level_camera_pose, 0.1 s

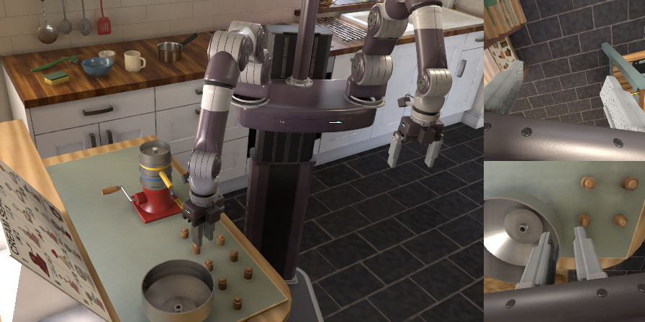R -46 827 940, 0 100 1, 73 -1 68, 26. L 489 649 1078, 0 100 0, 99 0 13, 94. Base. Camera 1012, 3 53 85, 100 -6 0
R488707485500600501573499568026 L622662520500600500599500513094 B500500500

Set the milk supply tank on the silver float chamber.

R490710480500600500573500568026
